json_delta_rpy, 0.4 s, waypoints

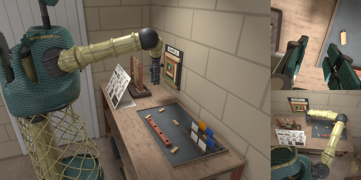R 776 -37 1029, 0 1 -100, -6 -100 -1, 40. Base. Camera 125 -1334 1670, 31 84 -44, 94 -35 -2

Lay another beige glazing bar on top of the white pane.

{"arm": {"position": {"x": 8.3, "y": -100.1, "z": -107.4}, "rotation": {"roll": -0.1, "pitch": 0.1, "yaw": 20.7}}}
